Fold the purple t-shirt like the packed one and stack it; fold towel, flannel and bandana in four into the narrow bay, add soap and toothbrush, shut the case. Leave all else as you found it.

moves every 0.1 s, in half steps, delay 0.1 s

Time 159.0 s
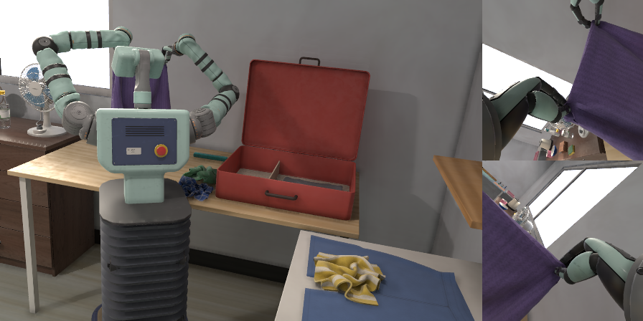C518 R413564787467586539444449565000t512536602i514550604m504549604e494589750 L370564751468586538503541409000t513463602i514450605m504454603e320547677

L500496497
hold
hold
hold
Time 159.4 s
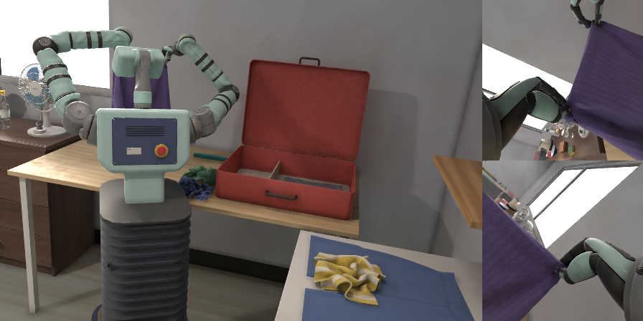C518 R413564788467586539444449565000t512536602i514550604m503549604e494589750 L370564752468586538503541409000t513463602i514450605m504454603e320547677

hold
hold
hold
hold
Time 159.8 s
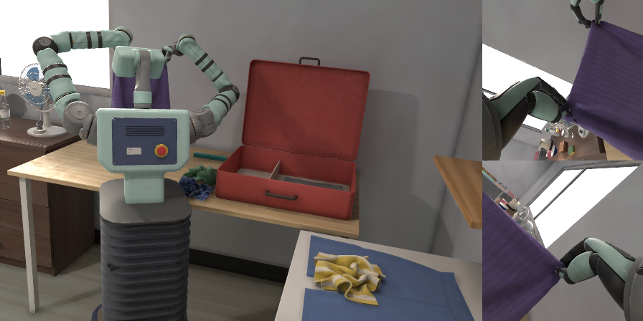C518 R413564788467586539444449565000t512536602i514550604m503549604e494589750 L370564752468586538503541409000t513463602i514450605m504454603e320547677

hold
hold
hold
hold
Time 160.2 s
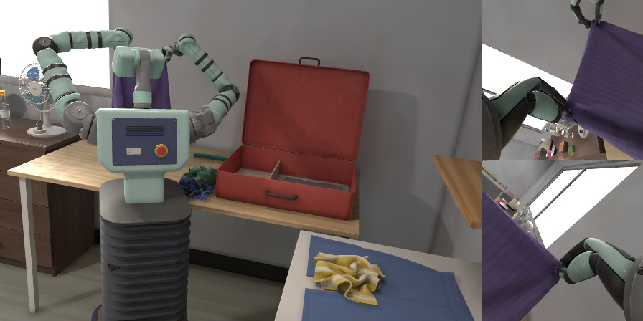C518 R413564788467586539444449565000t512536602i514550604m503549604e494589750 L370564752468586538503541409000t513462602i514450605m504454603e320547677

hold
hold
hold
hold
hold
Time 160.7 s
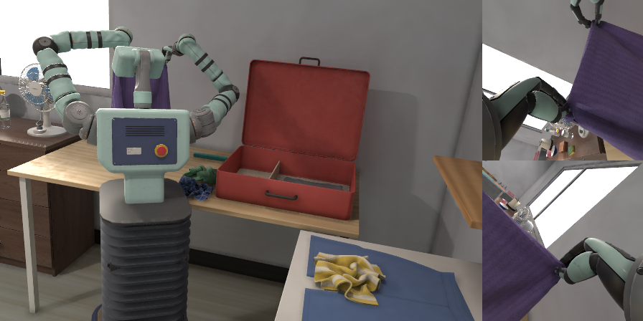C518 R413564788467586539444449565000t512536602i514550604m503549604e494589750 L370564752468586538503541409000t513462602i514450605m504454603e320547677

hold
hold
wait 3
B499497495
B498491486
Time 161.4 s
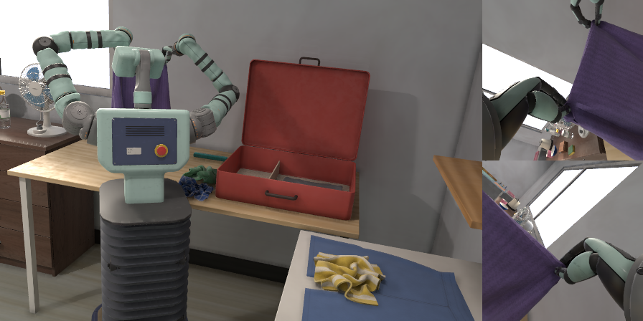C518 R413564788467586539444449565000t512536602i514550604m503549604e494589750 L370564752468587538503541409000t513462602i514450605m504454603e320547677

B496485475
B493479464
B491473455
B490468446
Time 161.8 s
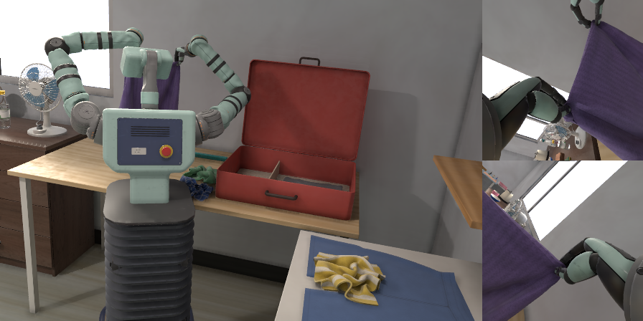C518 R433564788471586541450450570000t512536602i514550604m503549604e508589745 L387564756471587541495541409000t513463602i514450605m504454603e329547684

B488464438
B487460433
B486457428
B485455424
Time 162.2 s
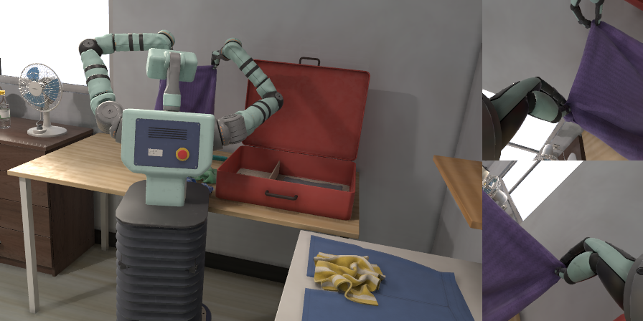C518 R479564781480586546464450579000t512536602i514550604m503549604e542589726 L427564759480587546477541412000t514462602i514450605m504454603e355547699

B484454422
B484454422
B484456424
Rt505522489 B485457428
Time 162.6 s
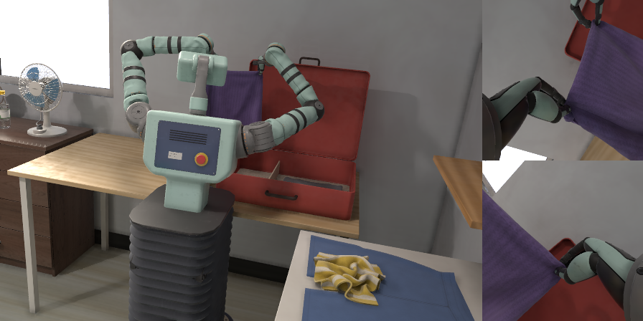C518 R532564761491586550484449585000t511536602i514549604m503549604e579589693 L477564751491586549457541420000t514462602i514450605m504454603e391547711

B487460432
B488464438
R494496501 B489468445
B491472454
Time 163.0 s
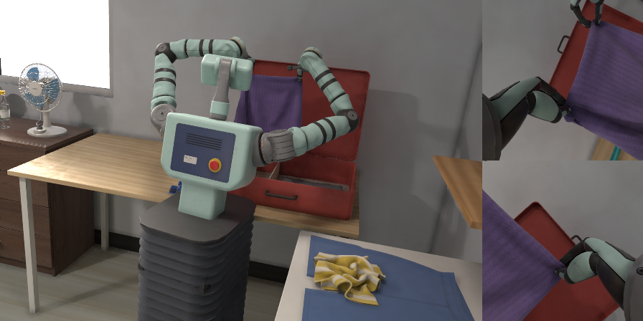C518 R572564734501586551502449586000t511536602i514550604m503549604e604589657 L516564736501586550441541430000t514462602i514450605m504454603e425547714

B493478464
B495484474
B498491484
hold
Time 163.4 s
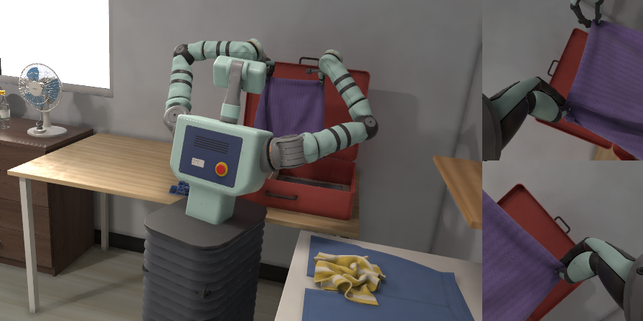C518 R589564717506586550510449585000t511536602i514549604m503549604e615589635 L534564725506586550435541437000t514462602i514450605m504454603e443547713

hold
hold
hold
hold
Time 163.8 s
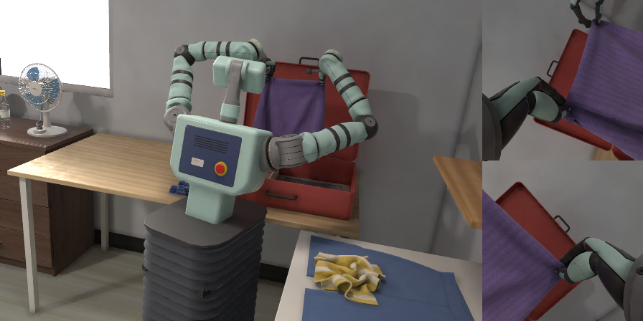C518 R589564718507586550511450586000t511536602i514549604m503549604e616589633 L534564726507587550435541437000t514462602i514450605m504454603e445547713

hold
hold
hold
hold
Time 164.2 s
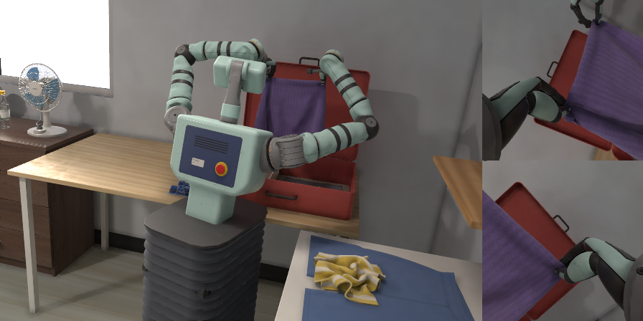C518 R590564717507586550511449586000t511536602i514549604m503549604e616589633 L534564725507586550434541437000t514462602i514450605m504454603e445547713

hold
hold
R514496509 L514496509
R531498523 L530498520
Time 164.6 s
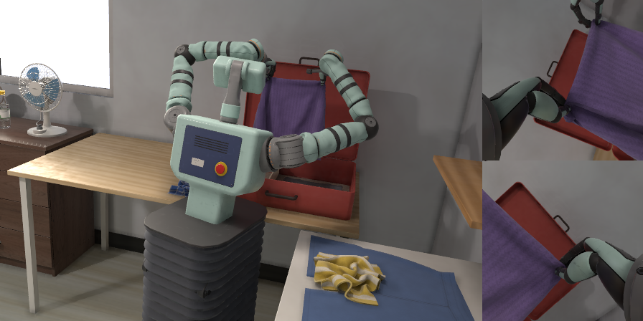C518 R590564718507586550511449586000t511536602i514549604m503549604e616589633 L534564726507586550434541437000t514462602i514450605m504454603e445547713

R537500528 L536500525
R537498528 L537498528
R536496525500500500500 L534496525
R532496524 L533496522
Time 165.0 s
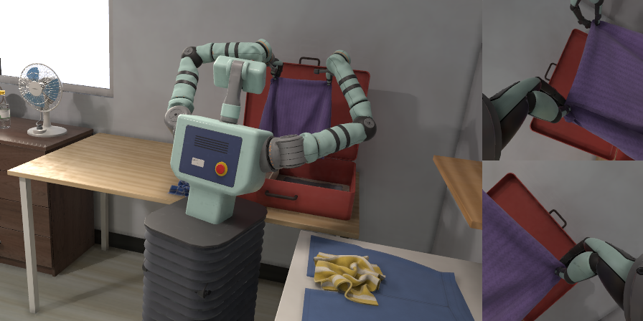C518 R598564724506587550511450586000t511536602i514549604m503549604e615591636 L543564732506587549434541436000t514462602i514450605m504454603e452549714

R532496524 L533496522
R534496525 L534498525
R535498527 L534498525
R535498527 L535498524
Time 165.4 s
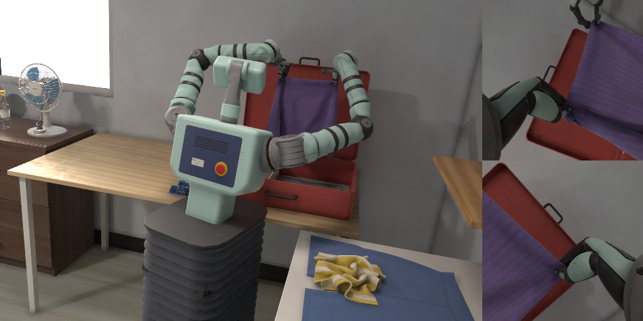C518 R606564730506587549510450586000t511536602i514550604m503549604e614591639 L551564737506587549434541436000t514462602i514450605m504454603e460551715

R534496525 L535496524501498498500
R533494522501500498500 L534498525
R534496525 L534498525
R534496525 L532496524
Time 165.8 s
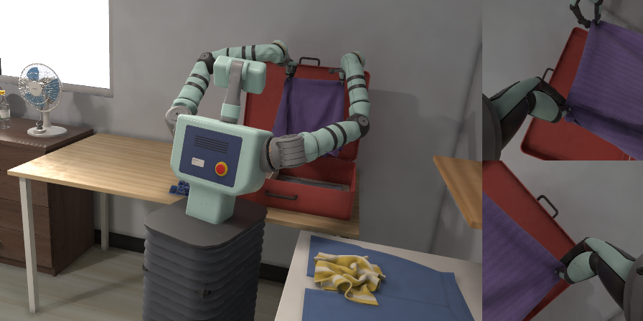C518 R615565736506587549510450586000t511536602i514549604m503549604e611591643 L559565743506587549435541436000t514462602i514450605m504454603e468553716

R525498520500504500500 L527498527500504500500
R518500515500508500500 L521502531500508500500
R515502513501510498500 L520502532501510498500
R515502513501510498500 L519502531501510498500
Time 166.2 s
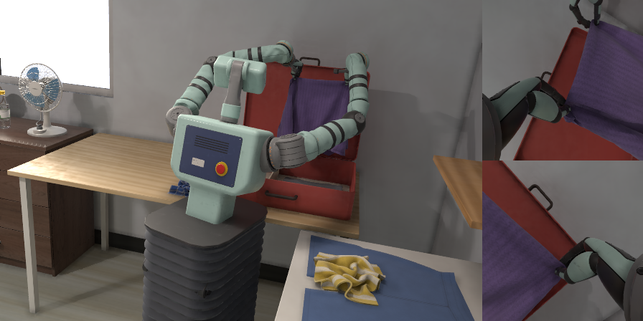C518 R621565741507587549513451586000t511536602i514549604m503549604e608589647 L566565750507587549433540438000t514462602i514450605m504454603e474557716

R515502513501510498500 L519502531501510498500
R515502513501510498500 L520502532501510498500
R515500513501510498500 L520504532501510498500
R515500513500510500500 L517502530501508498500
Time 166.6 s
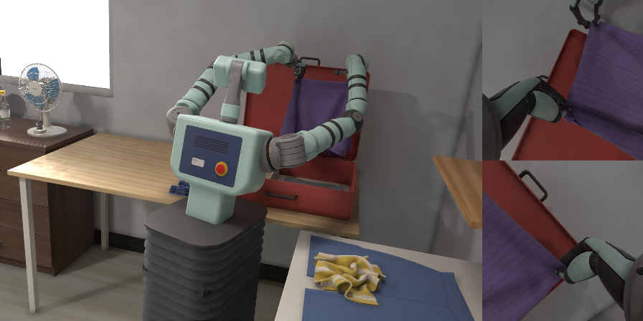C518 R626567745511587549519450585000t511536602i514549604m503549604e607588649 L571566757511587548428540443000t514462602i514450605m504454603e478561718

R508500506 L509500518501506498500
hold
hold
hold
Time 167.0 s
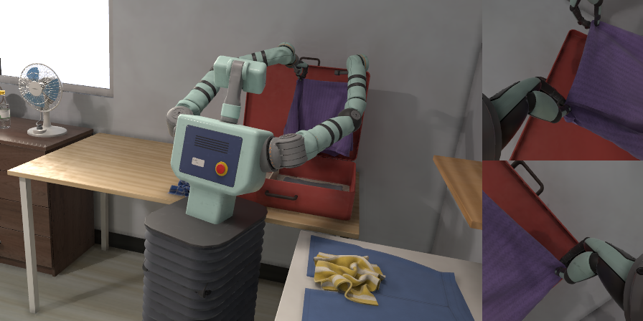C518 R628567746513587548522450584000t511536602i514549604m503549604e605587651 L574567761513587548427541446000t514462602i514450605m504454603e481564719

hold
hold
R497498500
L496498499
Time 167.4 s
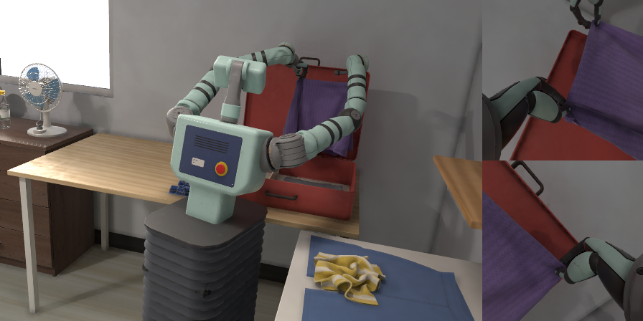C518 R628567746513587548522450584000t511536602i514549604m503549604e605587651 L574567761513587548427541446000t514462602i514450605m504454603e481564719

R494496498
hold
hold
R497496497
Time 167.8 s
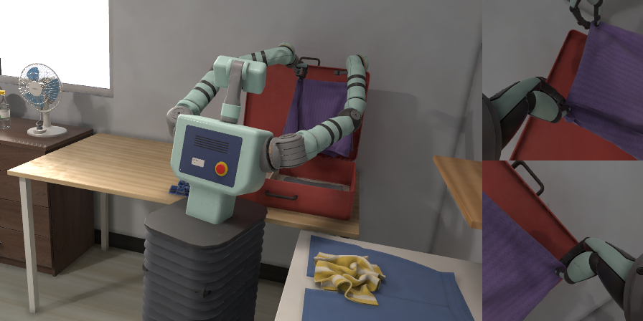C518 R627567747513587548522450584000t511536602i514549604m503549604e605587651 L573567761513587548427541446000t514462602i514450605m504454603e481564719

hold
R497504500 L497504500
R497520503 L497520503
R499532504 L499532507
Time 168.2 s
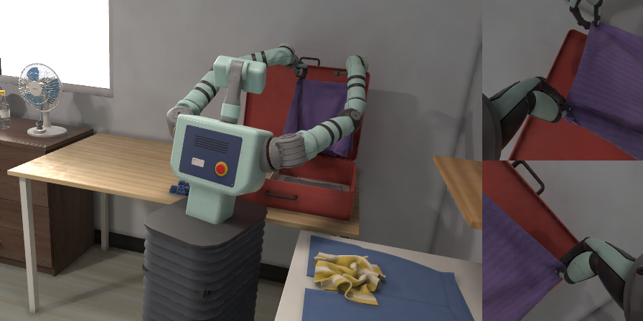C518 R628569747513587548522450584000t511536602i514549604m503549604e605588651 L574568761513587548427541446000t514462602i514450605m504454603e481564719

R499536507 L499536507
R499534507502500501500 L499534507e495512509
R499534507 L498534506
R499534504 L498534506
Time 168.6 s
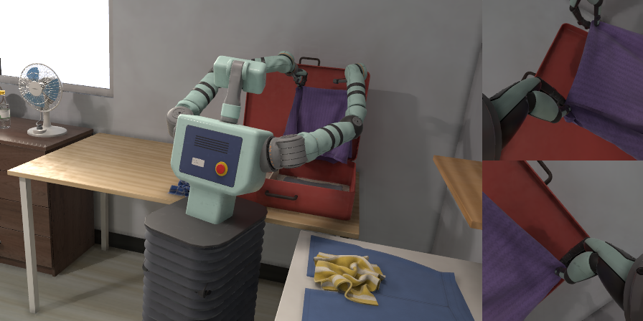C518 R628577749512587548522450584000t511536602i514549604m503549604e607594650 L574577763513586549427541446000t514462602i514450605m504454603e479567722

R498534506 L496534507
R499534507 L498536509
R501536508 L498536509
R499534507 L499534507
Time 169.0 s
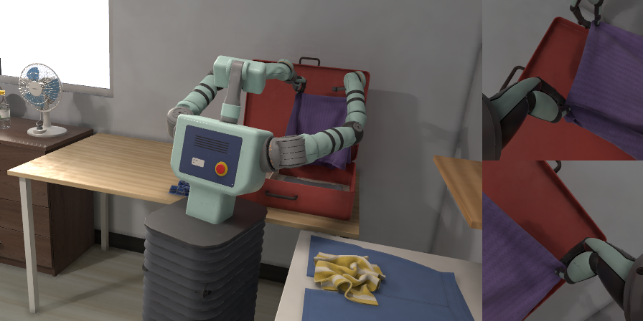C518 R629586751512587549522450584000t511536602i514549604m503549604e609599650 L575586765513587548427541446000t514462602i514450605m504454603e478570724

R498534506 L499534507
R499528502 L497530500
R496518492 L494520492499500502500
R494512485497500500500 L493512486496500502500
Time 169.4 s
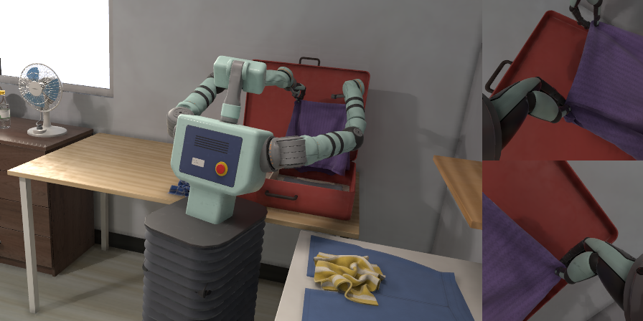C518 R629593752512587549522450584000t511536602i514549604m503549604e610604649 L575593766513587548427541446000t514462602i514450605m504454603e478574727

R494510482 L493510484
R493510484496500502500 L493508484497500500500
R493510484 L493510484496500502500
R494508485497500500500 L493510486
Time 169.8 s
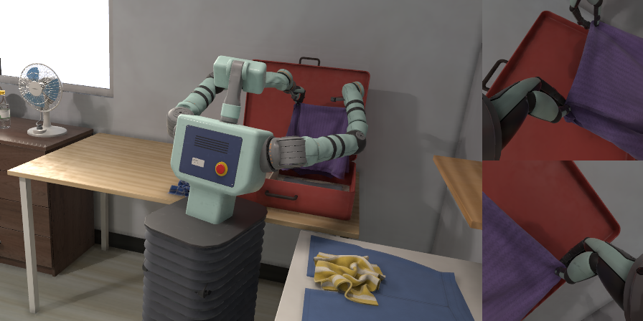C518 R628597749512588546523452585000t511536602i514549604m503549604e612607646 L574596763512588546426539445000t514462602i514450605m504454603e477574727

R494510485496500502500 L493510486497500500500
R491512482494500501500 L491512482494500501500
R491516477492500501500 L491518477492500501500
R490522474490500502500 L490522474490500502500
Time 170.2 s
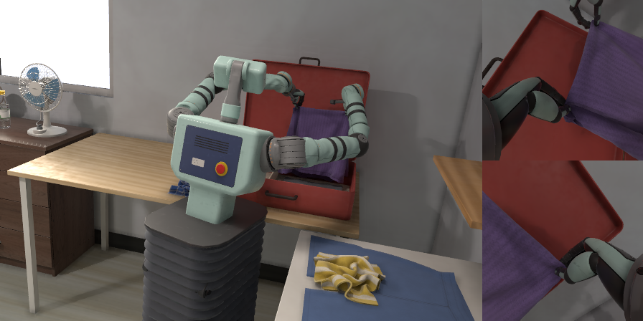C518 R627600746511589543523455586000t511536602i514549604m503549604e613609644 L573600760511590543426536443000t514462602i514450605m504454603e476574728

R490524474490500502500 L489524473490500502500
R492524472490500502500 L490524474490500502500
R490524474490500502500 L490524474490500502500
R490524474489500504500 L489524473490500502500e499502502
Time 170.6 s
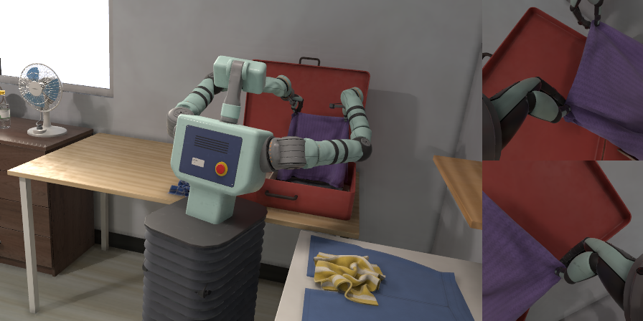C518 R626606740510592537524462589000t511536602i514549604m503549604e616611639 L572606754510593536426531441000t514462602i514450605m504454603e475575729

R492524472489500504500 L489524473489500504500
R489522473490500502500 L490522474489500504500
R492524472490500502500 L490524474490500502500
R490524474490500502500 L490524474490500502500
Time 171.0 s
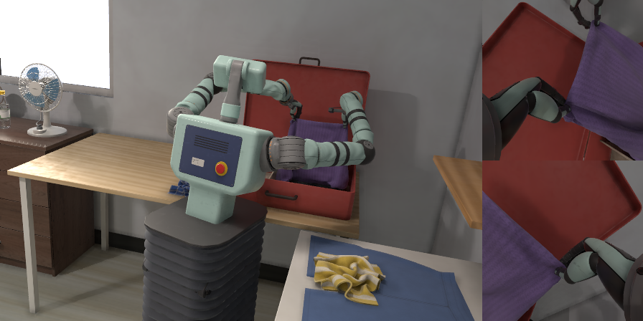C518 R624613734508595530524469592001t511536602i514549604m503549604e618613635 L570612748508595529425525439000t514462602i514450605m504454603e474575729

R490524474490500502500 L490524474490500502500
R490522474489500504500 L490524474490500502500
R490524474489500504500 L489524473490500502500
R490524474490500502500 L489524473489500504500
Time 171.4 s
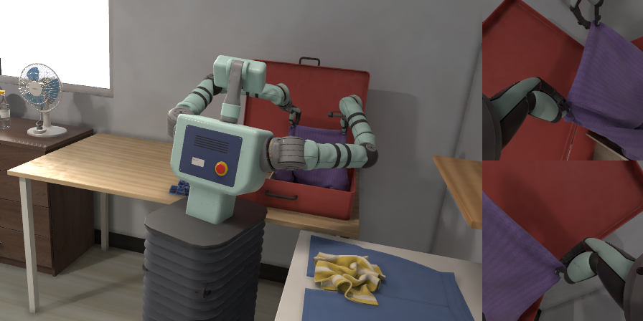C518 R623619728506597523525477594001t511536602i514549604m503549604e619614631 L569619742506597522425519437000t514462602i514450605m504454603e474577730

R490522474490500502500 L490524474489500504500
R492524472489500504500 L490524474490500502500
R490524474490500502500 L490524474490500502500
R490524474490500502500 L489524475490500502500
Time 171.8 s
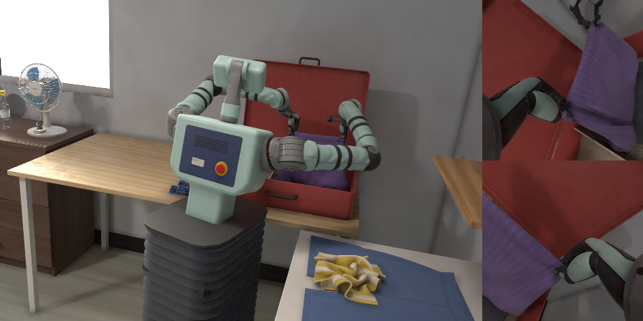C518 R621625722504599516525484595001t511536602i514549604m503549604e621615626 L567625736504599515424513436000t514462602i514450605m504454603e474578730

R490524474489500504500 L489526475490502502500
R491518480490500502500 L491520480492500501500
L495508488
R498498496 L495498496499500502500
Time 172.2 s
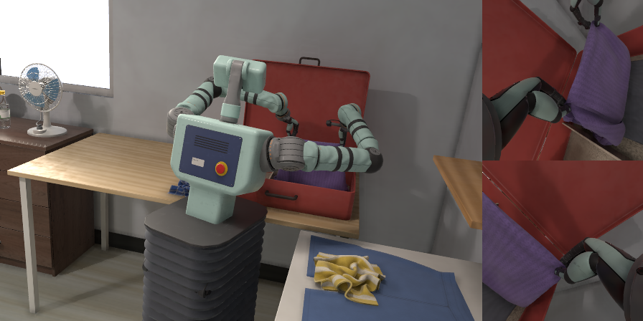C518 R620631717502600509526491596001t511536603i514549604m503549604e622616623 L566630731502600509424508435000t514462602i514450605m504454603e474580731

hold
hold
hold
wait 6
R495508488496500502500 L495508488494500501500
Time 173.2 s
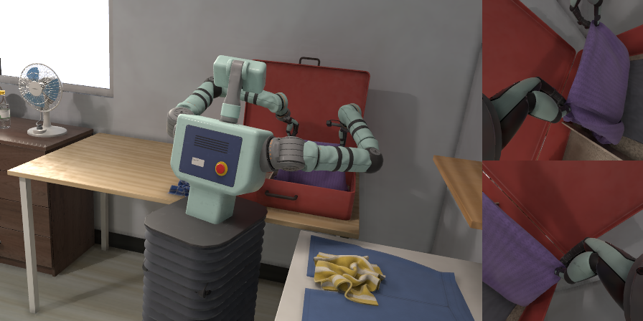C518 R620631717502600509526491596001t511536603i514549604m503549604e622616622 L566630731502600509424507435000t514462602i514450605m504454603e474580731

R492518478490500502500 L492520478490500502500
R492522475489498501500 L490524474490500502500
R492524475490500502500 L490526474490500502500
R492524472489500504500 L492526475487500503500
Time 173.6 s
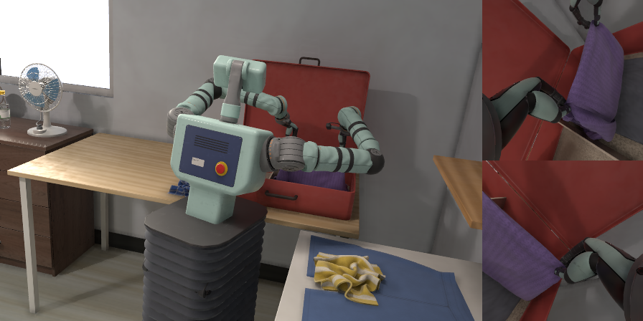C518 R619635713501600502525497597001t511536603i514549604m503548604e622616620 L565635727500600502424502435000t514462602i514450605m504454603e475581731

R492522472487500503500 L492524472487500503500
R492522475487500503500 L492524472489500504500
R492524475487500503500 L492524475489500504500
R493524474489500504500 L492524475489500501500
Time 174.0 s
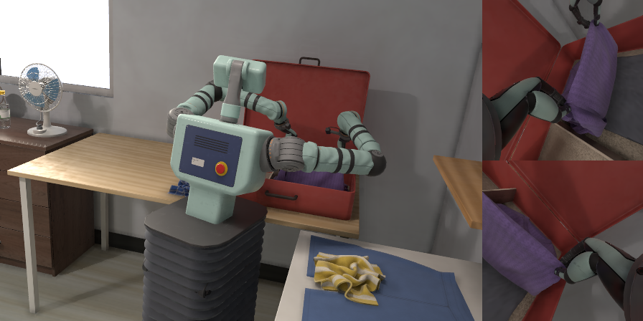C518 R618641707498600494525507597001t511536603i514549604m503548604e623617617 L564641721498600494424494435000t514462602i514450605m504454603e476584732

R493522474489500504500t505523488 L492524475489500501500
R492522475487500503500 L490524474489500504500
R492524475489500501500 L490524474489500504500e503512503
R493524474490500502500 L492524475489502501500e507512501
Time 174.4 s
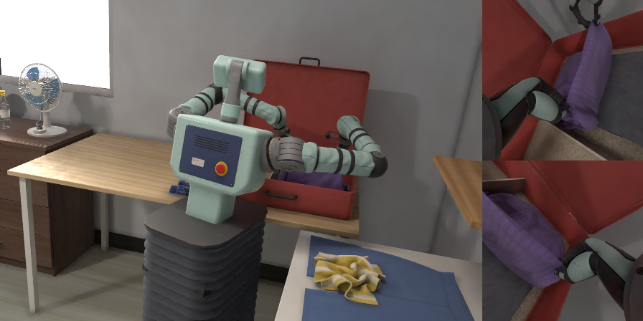C518 R617647701496599485525515596001t511536603i514549604m503548604e623617614 L562647715496599485424487436000t514462602i514450605m504454603e477587732

R492524472489500504500 L492524475489502501500e506516502
R492522475487500503500 L490524474487500503500e506518502
R492522475487500503500 L490524474489500504500e506520502
R492524475489500504500 L492524475490500502500e505524504
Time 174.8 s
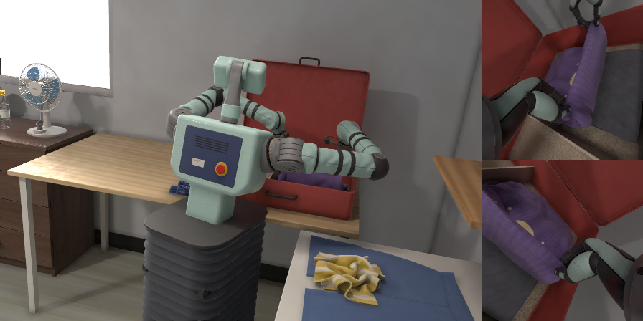C518 R615653695494597477525524594001t511535603i514549604m503548604e624618611 L561653709494597477424480438000t514462602i514450605m504454603e478589733

R493524474490500502500 L492524475489500501500
R493524474489500501500 L492526475487500503500
R492522475487500503500 L492524475489500504500
R492522475490500502500 L492524475490500502500
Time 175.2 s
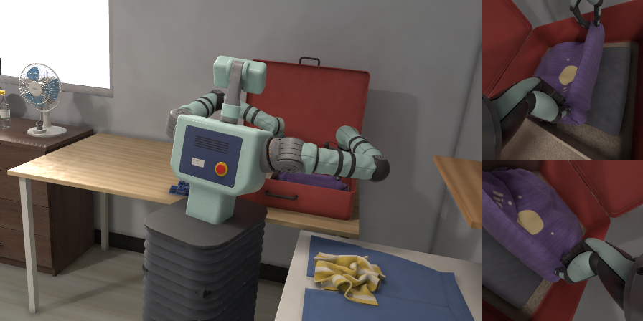C518 R614660689492595469524532592001t511535603i514549604m503548604e624618609 L560660703492595468425473440000t514462602i514450605m504454603e479594733

R492522475493500502500 L492522475493500502500
R492522475493500502500 L492520475494500501500
R494520476493500502500 L492522475494500501500
R494520476494500501500 L492522475494500501500
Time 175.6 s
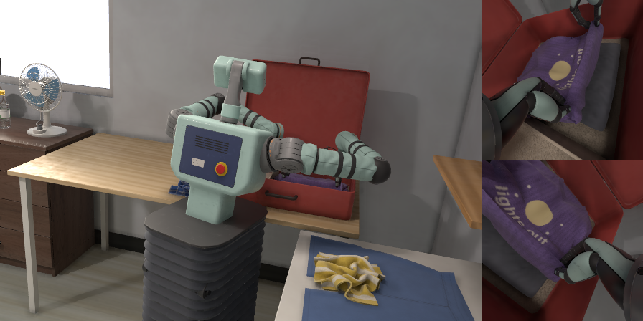C518 R613665684490593463523538590001t511535603i514549604m503548604e624619606 L559665698491593463425469441000t514462602i514450605m504455603e480598733

R494522476494500501500 L492522475493500502500
R494522476493500502500 L491522477493500502500
R492520475493500502500 L491522477494500501500
R492520475493500502500 L492522475494500501500
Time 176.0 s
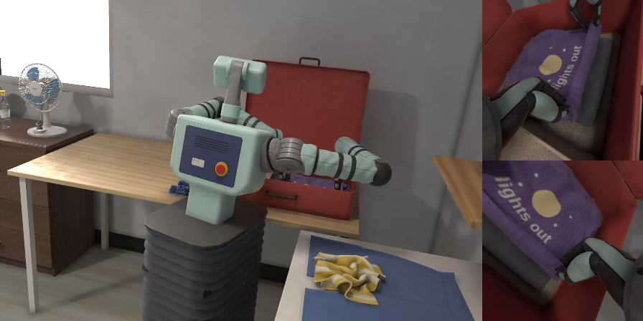C518 R612671678489591459523542588001t511535603i514549604m503548604e624620603 L557671693489591459426465443000t514462602i514450605m504455603e482602733

R492520478494500501500 L492520478494500501500
R496512486497500500500 L495510488496500502500
L497502495
L497498497
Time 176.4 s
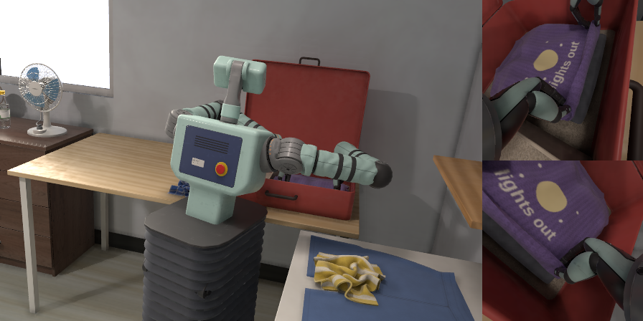C518 R611675675489589456522545586001t511535603i514549604m503548604e624621601 L557675689488589456426463444000t514462602i514450605m504455603e483605733

hold
hold
R495504491 L496504492
R493512484497500500500 L494512485
R493514481 L493516481498500499500
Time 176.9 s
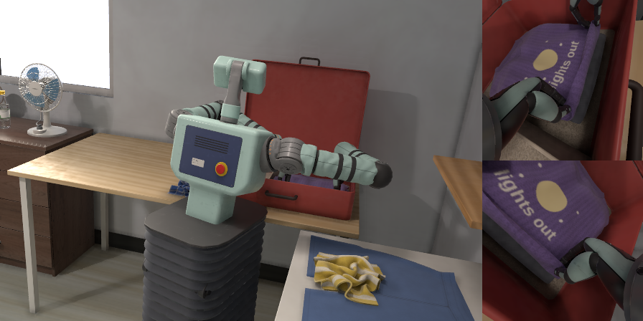C518 R611675674489589456522545586001t511535603i514549604m503548604e624621600 L557675688488589456426463444000t514462602i514450605m504455603e483605732

R493516481 L493516481
R493516481497500500500 L493516481
R494514482 L493514484499500502500
R496508489i503483493 L493508489
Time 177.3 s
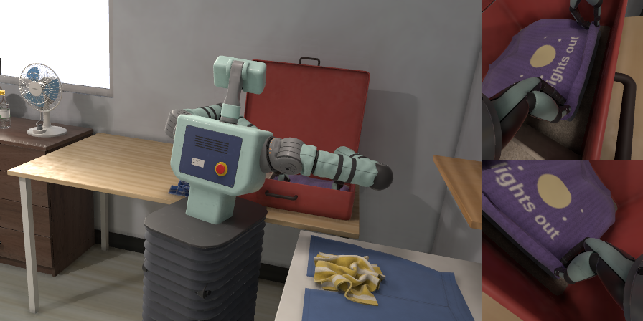C518 R610679670488588455522547586001t511535603i514549604m503548604e623622597 L556679684489589455426463444000t514462602i514450605m504455603e485608732

R498506493
hold
L497504497
hold
R498498499500500500500 L498496499500500500500
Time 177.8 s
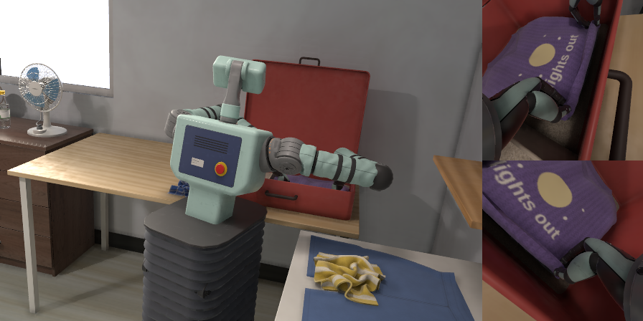C518 R609680669489589455522547586001t512534603i514548604m503547603e623622596 L555680683489589455426462444000t514462602i514450605m504456602e485609731

hold
hold
hold
hold
R498496499 L498498499
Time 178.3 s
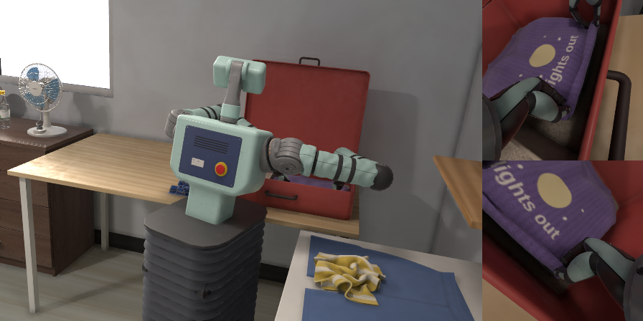C518 R609679669489589455522546586001t512534603i514548604m503547603e623622596 L555680683489589455426462444000t514462602i514450605m504456603e485609731

hold
L497498500
hold
R498496499 L498496499
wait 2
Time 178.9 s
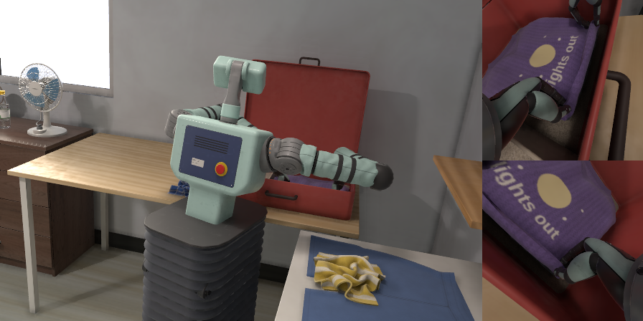C518 R609679669489589455522546586001t512534603i514548604m503547603e623621596 L555679683488589455426462444000t514462602i514450605m504456603e485608731

hold
R498504496t504522489i503485494m501494498 L496504499t502482491i503517493m500503499
R499510494t504519491i503486494m500495498 L496508499t501485493i503516494m500502499
R498508496497502500500t502514494i502490496m500497499 L496506499t500490496i502513495m500500501
Rt500502499i500498500m500501501 L498504499497500500500t498502500i500504498m500495502
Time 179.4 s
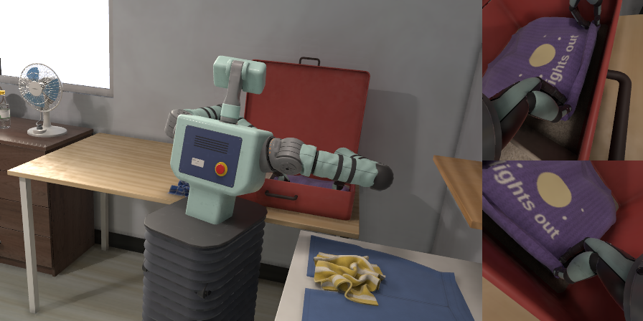C518 R610680669489589455522546586001t513534603i517548604m504547604e623622596 L555680683489589455426462444000t516462602i518450605m504457602e485609731

R497506497t499493501i500505501m500506502 Lt497511502i500497500m500490503
Rm500505502 Lt497510502i500498500m499491503
Rt499491501i500510501m500510502 Lt497514502i500493501m499485504
Rt499495500i501509502m499508502 Lt498507502i500495501m499485505
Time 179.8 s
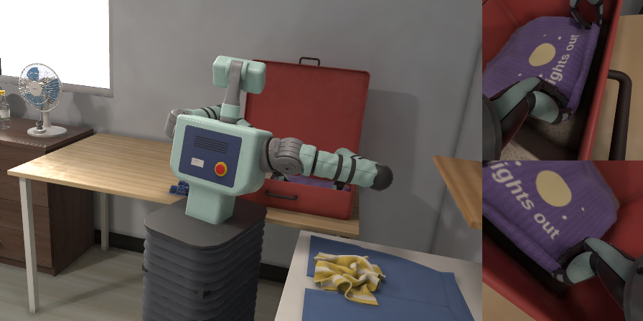C518 R610680669489588454523547585007t513528604i517547604m504548604e623622596 L555680683489588454426462445005t514470603i518449605m504456602e485609732

Rt500493500i501514502m499514502 L499504502t499507500i500491500m499480504
Rt500499500i501512502m499511502 L500504503t500501500i500494500m500481505
R500494500t500498500i501516502m499514502 L500494503t501502499i500492500m500477504
R500484500502500501500i501515502m499514502 L502482504502500501500m500477505
